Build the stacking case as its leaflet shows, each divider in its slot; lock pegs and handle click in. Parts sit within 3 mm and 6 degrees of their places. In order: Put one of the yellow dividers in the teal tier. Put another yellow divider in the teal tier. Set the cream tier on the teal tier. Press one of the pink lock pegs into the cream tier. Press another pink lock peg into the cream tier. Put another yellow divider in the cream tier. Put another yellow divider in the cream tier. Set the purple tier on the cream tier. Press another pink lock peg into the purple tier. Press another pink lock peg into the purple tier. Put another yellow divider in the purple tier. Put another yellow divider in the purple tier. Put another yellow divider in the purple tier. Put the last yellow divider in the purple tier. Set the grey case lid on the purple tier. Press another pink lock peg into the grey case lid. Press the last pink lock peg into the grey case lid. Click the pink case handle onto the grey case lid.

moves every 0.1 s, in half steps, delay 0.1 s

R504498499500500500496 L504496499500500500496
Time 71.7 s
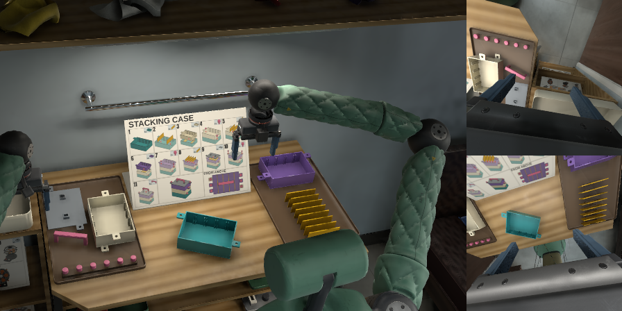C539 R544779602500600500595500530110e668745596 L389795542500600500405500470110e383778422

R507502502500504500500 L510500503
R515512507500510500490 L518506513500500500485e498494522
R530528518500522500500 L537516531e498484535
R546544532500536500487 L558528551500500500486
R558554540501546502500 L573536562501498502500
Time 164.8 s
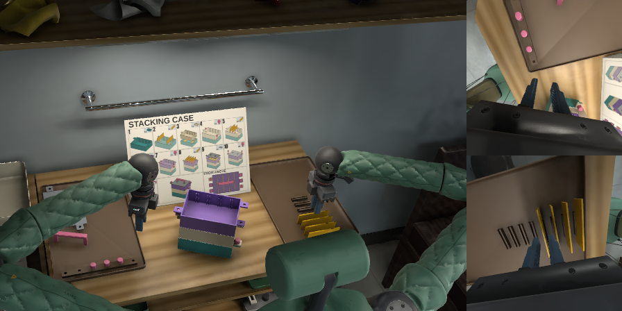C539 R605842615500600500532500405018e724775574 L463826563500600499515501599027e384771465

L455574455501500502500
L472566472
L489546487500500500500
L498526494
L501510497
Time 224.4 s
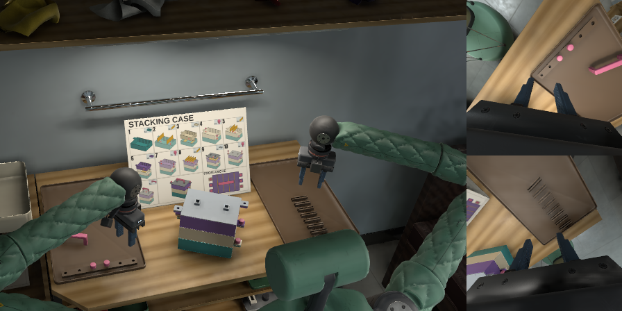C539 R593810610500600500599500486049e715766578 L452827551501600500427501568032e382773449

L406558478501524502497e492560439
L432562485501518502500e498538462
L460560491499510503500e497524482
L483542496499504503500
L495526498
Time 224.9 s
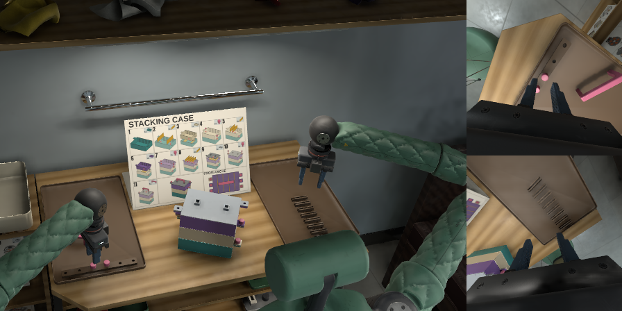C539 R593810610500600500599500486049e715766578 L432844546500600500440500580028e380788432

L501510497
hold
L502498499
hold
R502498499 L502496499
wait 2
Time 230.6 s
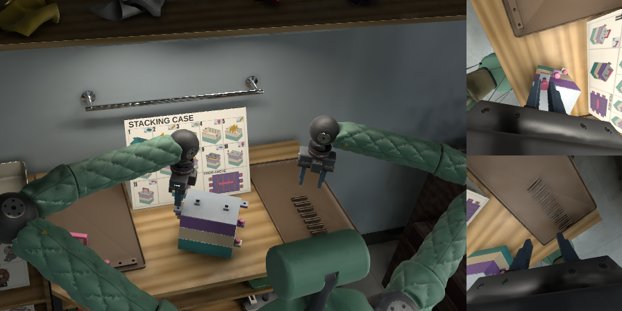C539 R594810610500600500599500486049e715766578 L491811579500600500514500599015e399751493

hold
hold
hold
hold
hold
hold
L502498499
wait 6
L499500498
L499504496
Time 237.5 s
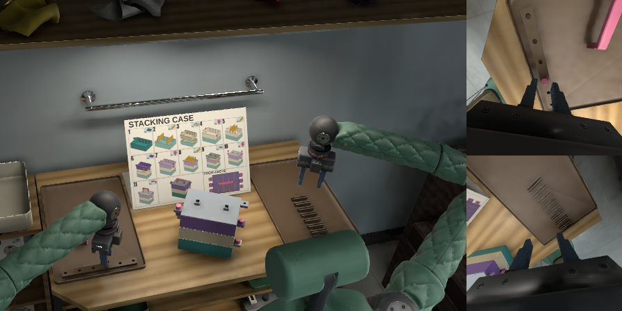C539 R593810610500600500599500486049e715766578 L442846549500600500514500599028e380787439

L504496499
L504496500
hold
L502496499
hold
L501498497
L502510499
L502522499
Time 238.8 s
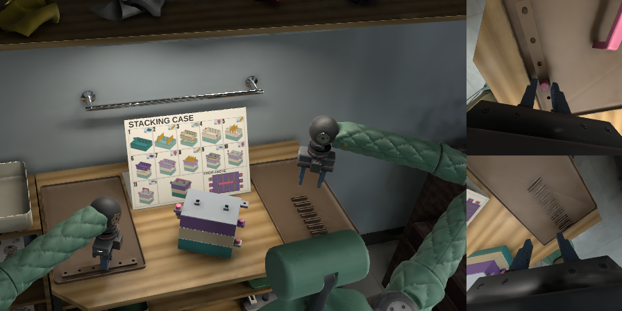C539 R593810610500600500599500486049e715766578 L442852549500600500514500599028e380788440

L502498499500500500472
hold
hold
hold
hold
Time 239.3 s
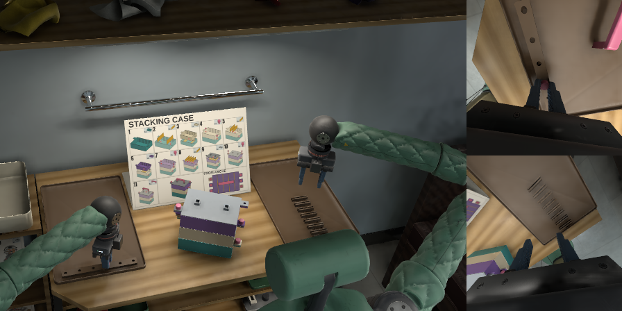C539 R593810610500600500599500486049e715766578 L442852550500600500514500599015e380788440

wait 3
L502480499
L502460499
L506432498
L510406498e505466513
L523388504
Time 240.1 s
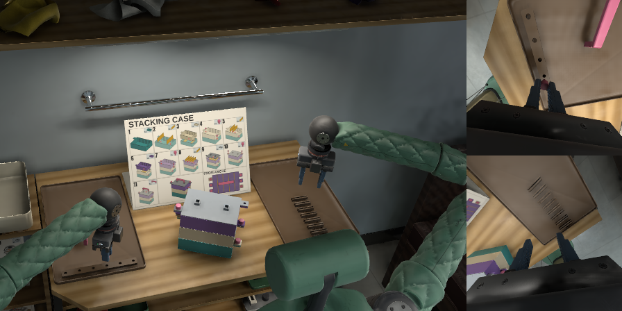C539 R593810610500600500599500486049e715766578 L443838550500600500514500599015e380785440

L540384509
L564396512
L585416517e515432573
L605442522e524424591
L617464526e530426602
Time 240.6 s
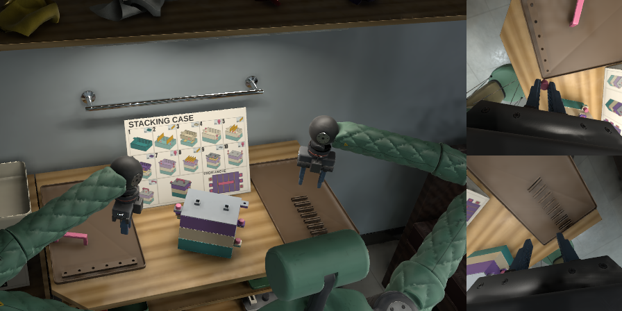C539 R593810610500600500599500486049e715766578 L458815553500600500514500599015e382772450

L620474529e537432608
L619476532e543438612
L616478535e549442612
L614480540e558444613
L616478546e565446616
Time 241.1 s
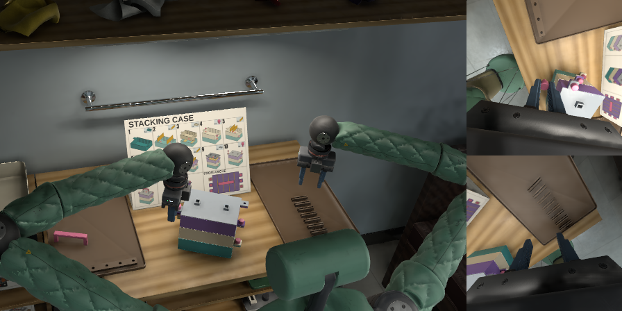C539 R593810610500600500599500486049e715766578 L491808562500600500514500599015e393753478

L612478552e570452612
L611478556e576456610
L607480558e581462606
L601482558e582470597
L597486559e583480595
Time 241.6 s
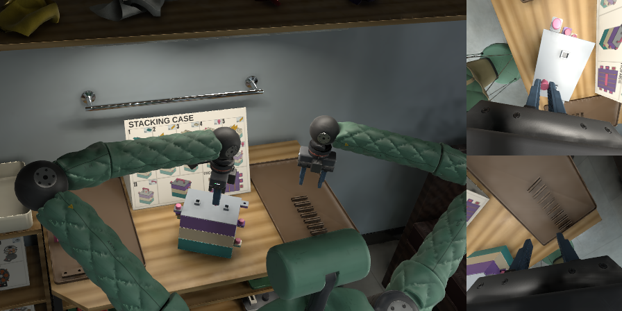C539 R594810610500600500599500486049e715766578 L522803578500600499514501599015e414738507

L584500554e575492585
L568516543e561504571
L546530530e543514556
L526536518
L510530505
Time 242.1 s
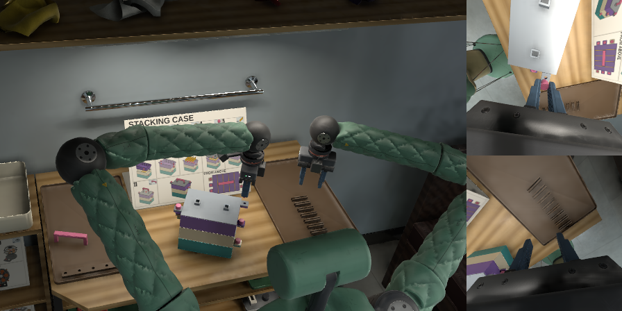C539 R594810610500600500599500486049e715765579 L541807590500600499514501599015e432734527

L502518499
L499506498
hold
hold
hold
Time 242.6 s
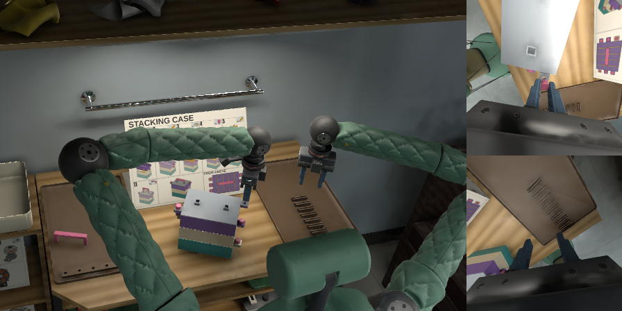C539 R594810610500600500599500486049e715765578 L542811591500600500514500599015e433737530

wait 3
L496498495
L494498496
hold
L499498496
hold
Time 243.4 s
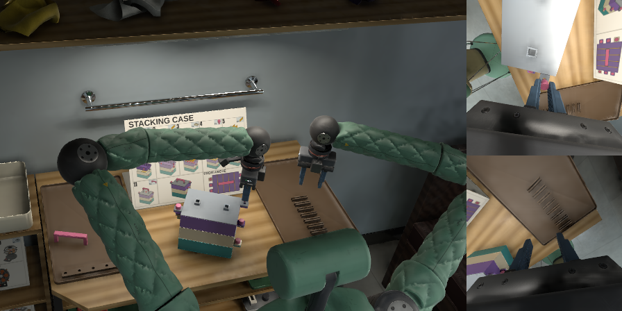C539 R594810610500600500599500486049e715765578 L541811590500600500514500599015e433737529

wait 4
L499500498
L499504498
L499506498
L499506498
L499506498
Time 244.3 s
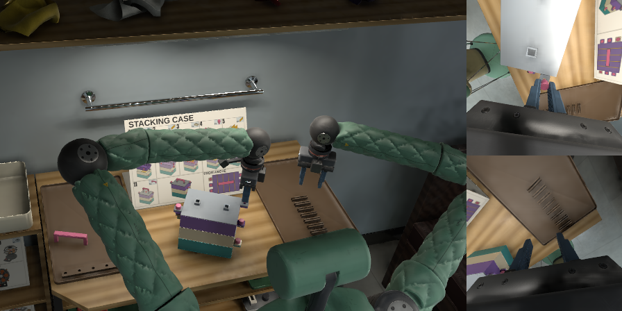C539 R594810610500600500599500486049e715765578 L542812591500600500514500599015e433738530

L499506496
L499504496
hold
hold
L499506498e505504509
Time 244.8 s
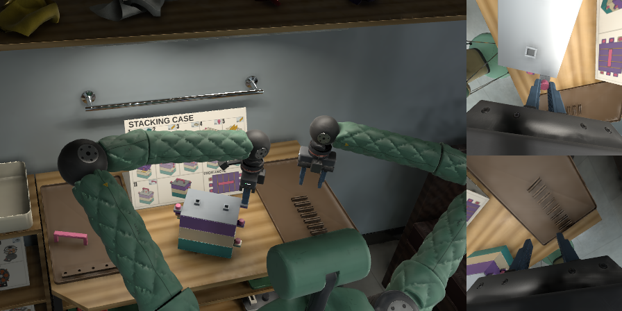C539 R594810610500600500599500486049e715765578 L542814590500600500514500599015e432738530

L499514498
L499516498
L499516498
L499514498
L499512498
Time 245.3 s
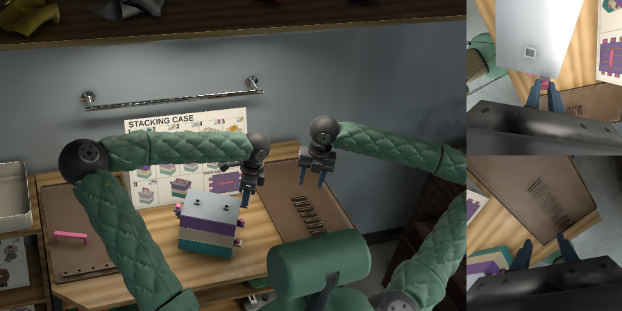C539 R594810610500600500599500486049e715765579 L542816590500600500514500599015e433738531

hold
hold
L499502496
L499496496
L499494498
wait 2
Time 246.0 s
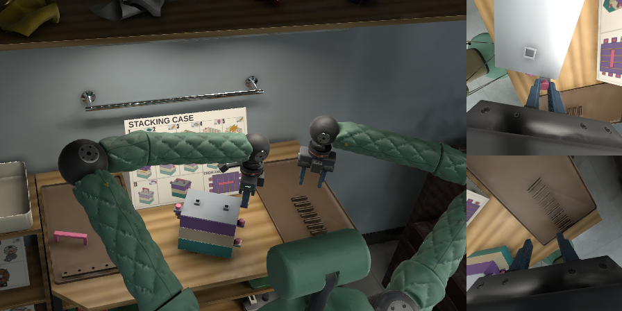C539 R594810610500600500599500486049e715766578 L542816591500600500514500599015e433739531

hold
L499496496500500500508
L499498496500500500513
hold
L497498499
hold
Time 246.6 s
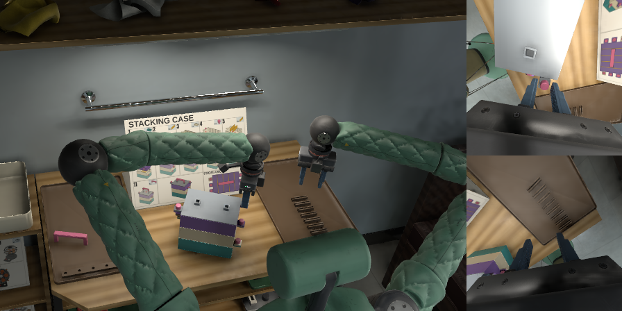C539 R594810610500600500599500486049e715765578 L542816590500600500514500599028e433739531

hold
L499498496
hold
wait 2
L499480498
L495458498e504490494
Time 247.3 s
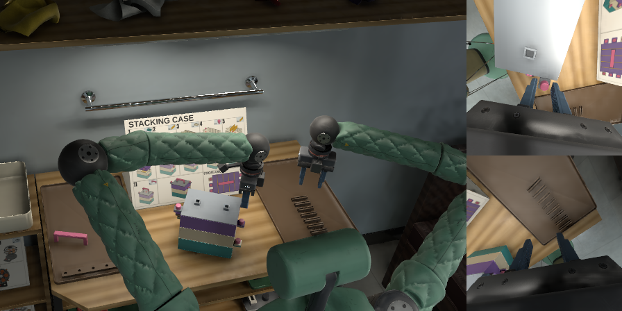C539 R594810610500600500599500486049e715765578 L542817590500600500514500599028e433739531

L478430493e493480475
L455416489e474484461
L417436484500498500500e447502445
L386472481500496500500e426524434
L368502479e417540429
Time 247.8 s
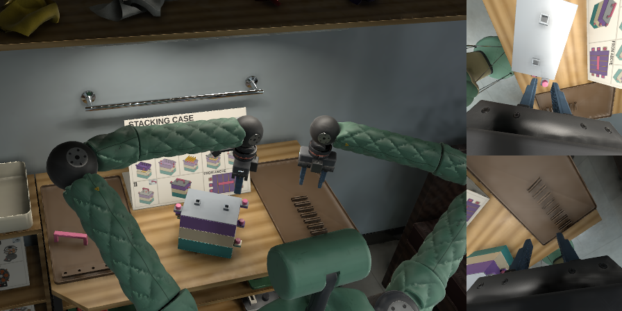C539 R594810610500600500599500486049e715765579 L532800589500600500513500599028e426735520

L370520479500498500503e423546431
L372526478e426550428
L371526476501496502500e431552426
L372526478e437554425
L372526478498496501500e445554427
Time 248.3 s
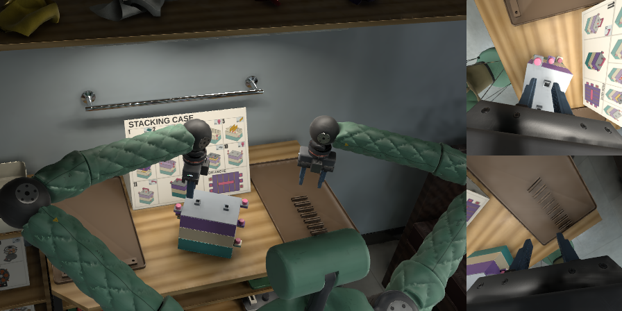C539 R594810610500600500599500486049e715766578 L496805584500600500510500599031e403746497

L373526480e452552429
L370528479501498502500e455554425
L372526478501496502500e460556428
L372526478e465554430
L373526480501498502500e471550434
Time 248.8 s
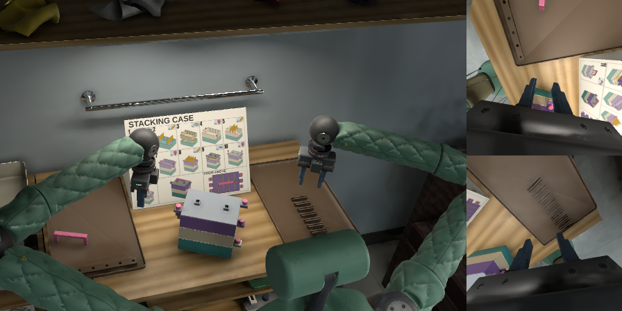C539 R593810610500600500599500486049e715766578 L460813578500600500507500600031e389761474

L374526479501496502503e477546440
L374530479e481546443
L380538481e485542448
L396554484501498502500
L413570486501496502500
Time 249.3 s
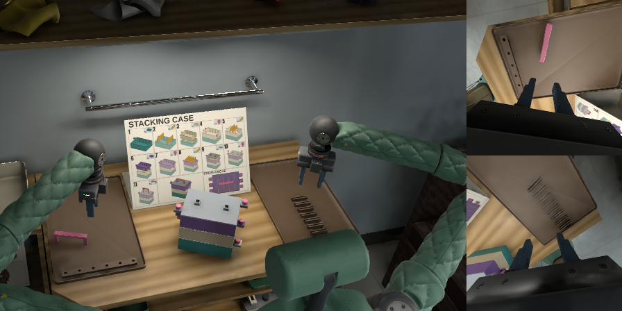C539 R593810610500600500599500486049e715766578 L425823573501600500505500600034e382775454

L443572492
L473564495
L490546497e499506509
L499528498
L502510499
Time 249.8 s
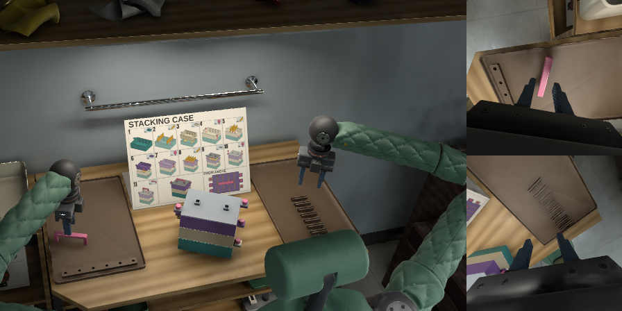C539 R593810610500600500599500486049e715766578 L411841571500600500503500600034e380783448

hold
hold
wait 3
L504496499
L506496500
hold
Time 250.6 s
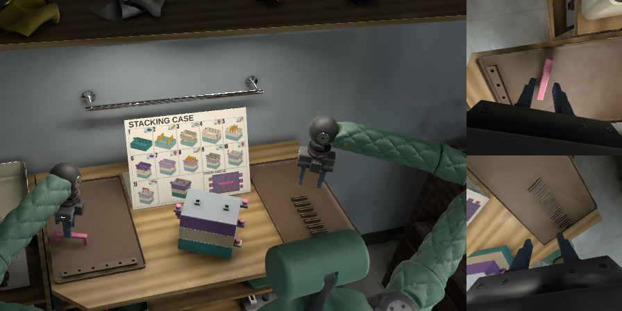C539 R593810610500600500599500486049e715766578 L411843571500600500503500600034e380783448

L504494500
hold
L502496499
hold
L501504497
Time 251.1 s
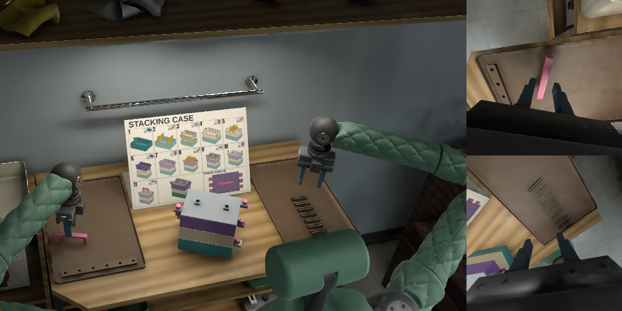C539 R593810610500600500599500486049e715766578 L411843571500600500503500600034e380783448

L501512497500498500500
L502520499
L502524499
L502520499
L502512499
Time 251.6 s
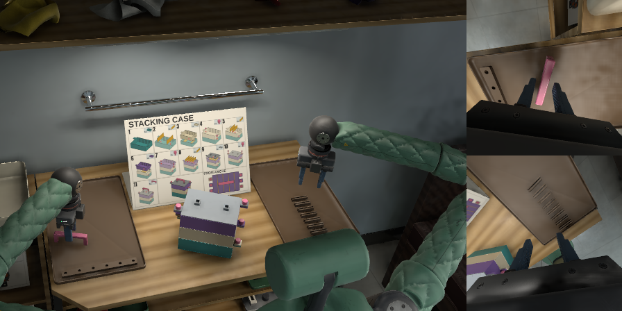C539 R593810610500600500599500486049e715766578 L411848571500600500503500600034e380784448

L504504499
hold
L501496497
L501496497500500500466
hold
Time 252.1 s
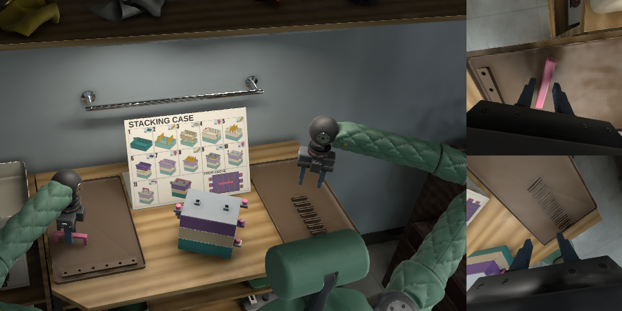C539 R593810610500600500599500486049e715766578 L411850571500600500503500600034e380785448

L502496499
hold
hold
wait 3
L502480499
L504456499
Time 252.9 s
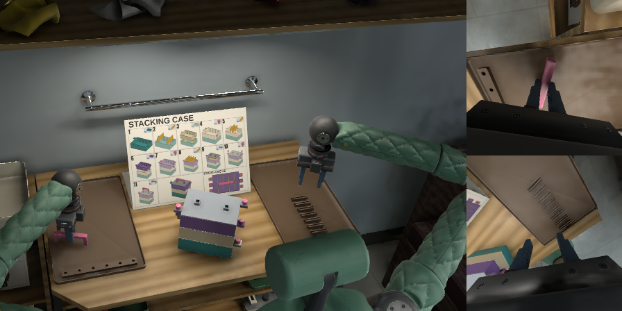C539 R593810610500600500599500486049e715766578 L411850571500600500503500600015e380785449

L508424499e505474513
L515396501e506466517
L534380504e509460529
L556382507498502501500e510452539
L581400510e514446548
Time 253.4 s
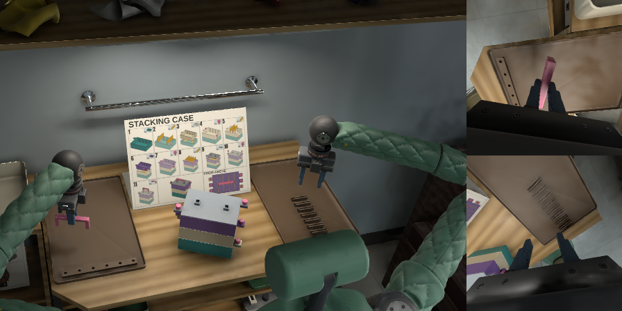C539 R593810610500600500599500486049e715766578 L415828572500600501502499600016e381779450

L603422512500504500500e516452560
L619446515e519454568
L623466515499504498500e523452572
L630472515499504498500e527450577
L630474515500504500500e531452582
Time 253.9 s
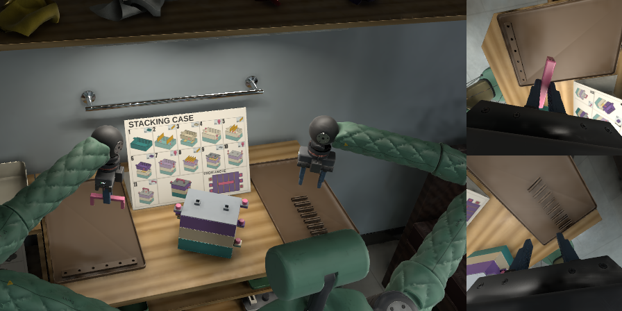C539 R593810610500600500599500486049e715766578 L443809575500600500506500600015e386765463

L630474515500506500500e534454585
L632474516e543450591
L630474517501504497500e547452589
L630474515501504497500e553454589
L628476516499504498500e558456591
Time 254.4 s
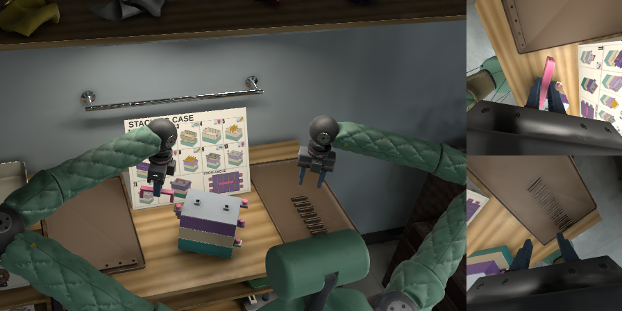C539 R593810610500600500599500486049e715766578 L479803580499600500510500600015e396751485

L626478516500504500500e563458592
L615492514502504499500e560470586
L596508511501504497500e551482573
L567526507e537498559
L539536502e523510543
